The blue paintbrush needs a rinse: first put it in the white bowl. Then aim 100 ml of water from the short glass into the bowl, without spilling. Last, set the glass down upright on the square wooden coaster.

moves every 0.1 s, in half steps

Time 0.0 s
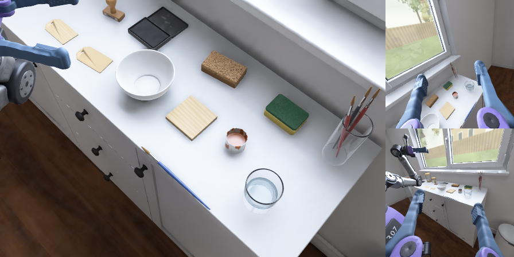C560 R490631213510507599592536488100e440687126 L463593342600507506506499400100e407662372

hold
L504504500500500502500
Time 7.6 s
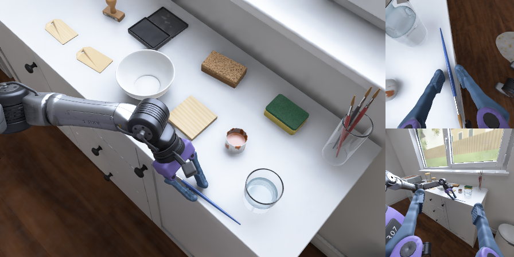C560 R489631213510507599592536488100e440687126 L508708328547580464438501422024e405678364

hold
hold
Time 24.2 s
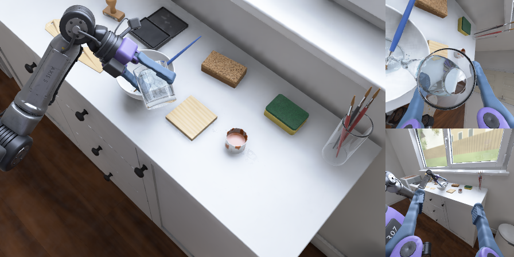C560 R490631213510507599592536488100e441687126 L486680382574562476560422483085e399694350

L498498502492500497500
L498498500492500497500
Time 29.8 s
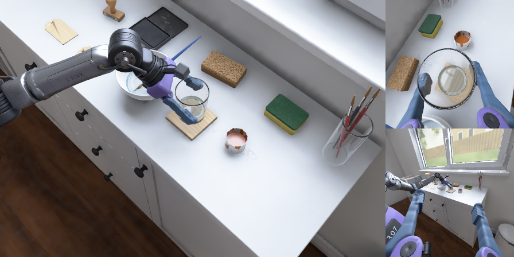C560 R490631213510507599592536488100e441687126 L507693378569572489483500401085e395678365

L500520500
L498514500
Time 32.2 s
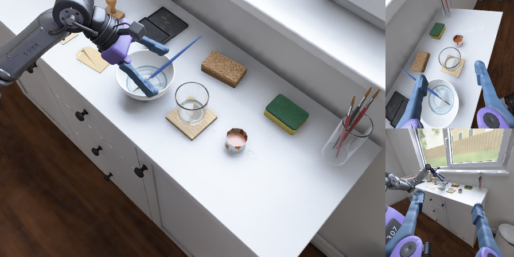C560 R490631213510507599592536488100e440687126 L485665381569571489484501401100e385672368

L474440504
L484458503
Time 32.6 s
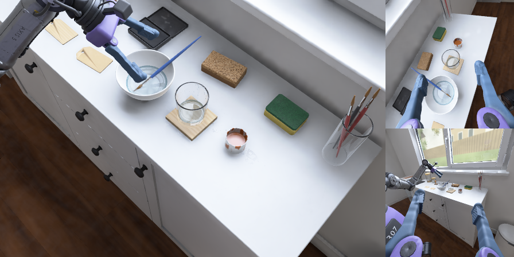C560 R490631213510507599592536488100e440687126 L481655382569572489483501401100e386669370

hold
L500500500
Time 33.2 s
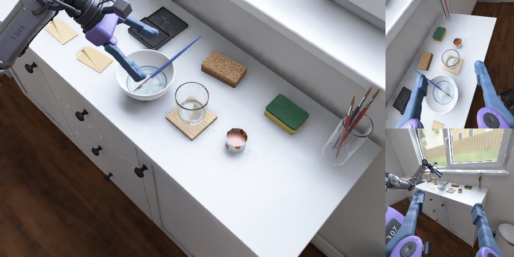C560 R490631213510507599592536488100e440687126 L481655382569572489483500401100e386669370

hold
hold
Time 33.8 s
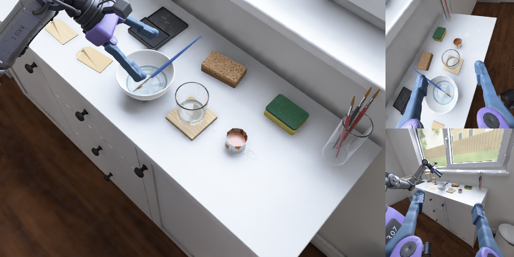C560 R490631213510507599592536488100e440687126 L481655382569572489483500401100e386669370

hold
hold
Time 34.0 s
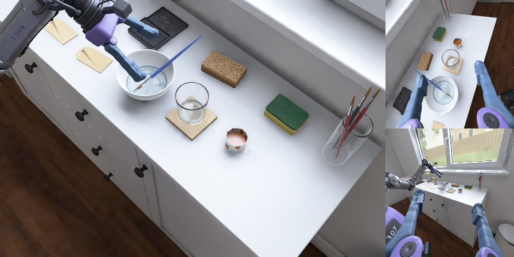C560 R490631213510507599592536488100e440687126 L481655382569572489483500401100e386669370

done
